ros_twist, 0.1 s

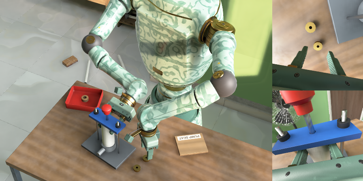R 581 93 138, 95 7 -30, 7 -100 -1, 48. L 515 247 62, 0 0 -100, -49 -87 0, 53. Base. Camera 1299 878 1394, -53 -47 -70, -67 74 1

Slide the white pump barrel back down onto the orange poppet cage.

right_twist: {linear: {x: 0.003, y: 0.001, z: -0.005}, angular: {x: 0.00, y: 0.00, z: 0.00}}
right_gripper: {position: 0.040}
left_twist: {linear: {x: 0.000, y: 0.000, z: 0.000}, angular: {x: 0.00, y: 0.00, z: 0.00}}
left_gripper: {position: 0.053}
cmd_vel: {linear: {x: 0.000, y: 0.000}, angular: {z: 0.00}}
